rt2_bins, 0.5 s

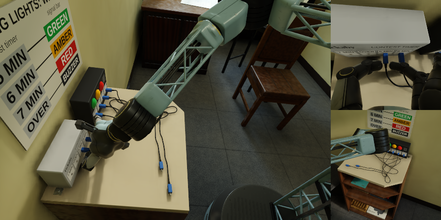R 891 64 42, 59 -1 -81, 9 -99 8, 16, tips 0 -20 158, 30 122 159, 0 18 160, -30 123 159. Camera 625 364 628, 7 -70 -71, -97 -21 11

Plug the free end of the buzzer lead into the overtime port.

0 104 125 143 128 128 137 225 128 127 128 128 129 128 128 128 128 128 129 127
